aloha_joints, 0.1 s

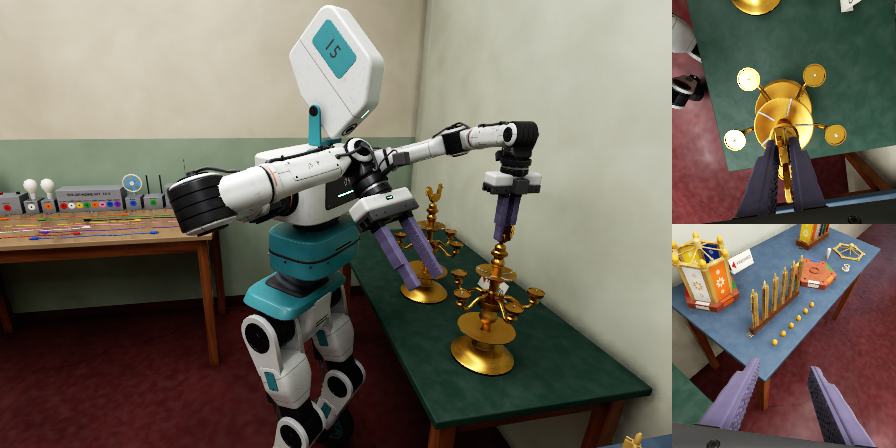R joints 119 61 -93 133 71 -93 -96, 475 -264 425, 69 -16 -71, -23 -97 0, 59. L joints 111 28 -94 76 106 -100 2, 525 160 380, 0 0 -100, 72 69 0, 13. Torso joints 380. Base. Camera 681 -860 741, -52 78 -34, 83 56 2
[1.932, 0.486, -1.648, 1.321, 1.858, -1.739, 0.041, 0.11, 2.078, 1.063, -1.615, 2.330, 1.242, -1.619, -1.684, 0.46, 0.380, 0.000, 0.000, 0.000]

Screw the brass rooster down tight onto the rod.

[1.928, 0.486, -1.640, 1.321, 1.853, -1.743, -0.017, 0.00, 2.078, 1.063, -1.615, 2.329, 1.242, -1.619, -1.684, 0.46, 0.380, 0.000, 0.000, 0.000]
